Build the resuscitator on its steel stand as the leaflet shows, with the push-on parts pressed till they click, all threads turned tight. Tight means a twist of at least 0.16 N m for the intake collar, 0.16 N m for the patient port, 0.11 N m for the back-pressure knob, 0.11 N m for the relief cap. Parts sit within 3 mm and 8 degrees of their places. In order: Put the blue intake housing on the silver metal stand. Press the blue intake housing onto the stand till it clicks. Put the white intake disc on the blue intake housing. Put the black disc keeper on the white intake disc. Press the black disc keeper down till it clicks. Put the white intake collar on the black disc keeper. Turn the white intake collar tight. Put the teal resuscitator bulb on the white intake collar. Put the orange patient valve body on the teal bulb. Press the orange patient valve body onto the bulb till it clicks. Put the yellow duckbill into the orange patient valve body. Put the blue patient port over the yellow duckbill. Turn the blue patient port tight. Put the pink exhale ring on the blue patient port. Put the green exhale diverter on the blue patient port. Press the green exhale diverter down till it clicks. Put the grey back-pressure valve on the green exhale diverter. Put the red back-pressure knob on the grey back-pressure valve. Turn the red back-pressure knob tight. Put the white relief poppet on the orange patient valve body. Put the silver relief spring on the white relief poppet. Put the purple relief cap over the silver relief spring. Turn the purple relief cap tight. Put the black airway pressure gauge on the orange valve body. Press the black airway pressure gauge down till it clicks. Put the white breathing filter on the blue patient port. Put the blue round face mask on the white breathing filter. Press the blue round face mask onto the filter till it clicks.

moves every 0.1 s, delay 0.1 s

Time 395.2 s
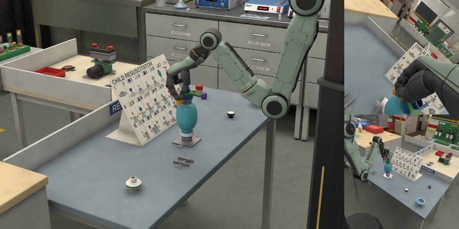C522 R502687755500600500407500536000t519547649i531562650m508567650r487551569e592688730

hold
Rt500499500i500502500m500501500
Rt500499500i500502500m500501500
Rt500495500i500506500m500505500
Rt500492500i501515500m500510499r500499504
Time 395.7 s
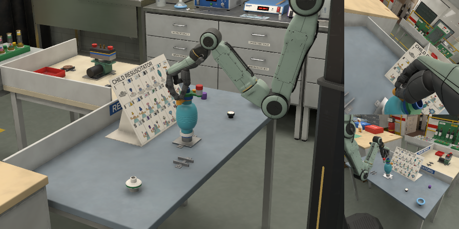C522 R502687755500600500407500536004t519544649i531564650m508570650r487551569e592688730

Ri501516499m500511499r500499506
Ri500509500m500505500r500499507
Ri499501501m500499501r500499506
Ri499498501r500499504
Rr500499503
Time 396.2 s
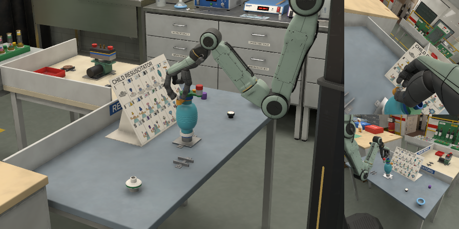C522 R502687755500600500407500536021t519537649i531577650m508578650r487549578e592688730

hold
hold
R500489500t500497500i500502500m500502500
R500477502t500494500i500505500m500505500
R498472514t500491500i500508500m500508500
R496473529499501500500
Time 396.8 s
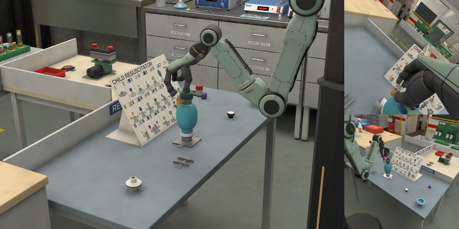C522 R502682755500600500407500536024t519535649i531578650m508578650r487548580e589687731

R496483543499502500500
R498495551500502500500
R501504554500502500500
R503508553501503500500
R504512552501503500500
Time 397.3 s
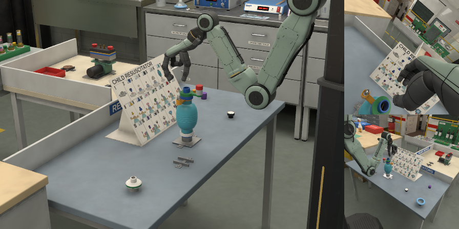C522 R501675779500600499408500538037t519528649i531584650m508585650r487548580e580682743

R505514551501503500500
R506516551501503500500
R507517551501503501500
R509518551501504501500
R510518550501504500500
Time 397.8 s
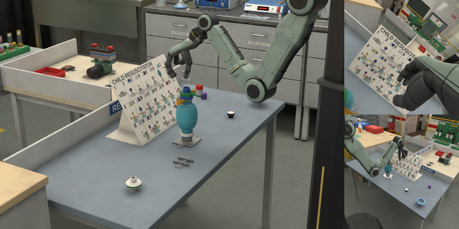C522 R504683807500600499410500543037t519528649i531584650m508585650r487548580e581680753

R510519549501504500500
R511520548501504501500
R512521548501503500500
R513521548501503500500
R514522547501504500500
